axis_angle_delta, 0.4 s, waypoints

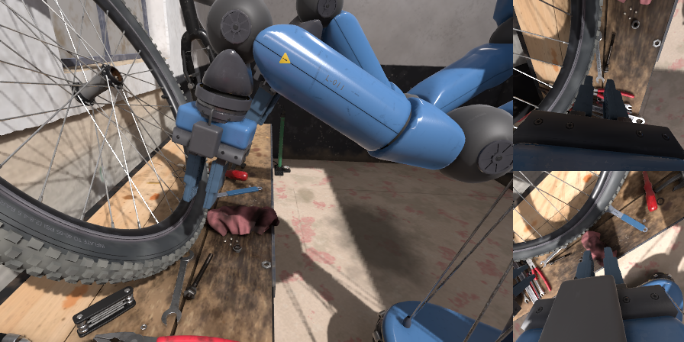R 701 0 237, 45 -10 -89, -40 -91 -10, 20. L 770 202 171, 25 0 -97, -96 16 -25, 20. Camera 680 560 373, 3 -91 -41, -100 -4 3

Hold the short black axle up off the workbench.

right position: 0.0 0.0 -9.6; rotation: -0.37 0.93 0.07 0.1
left position: 0.1 0.0 -9.5
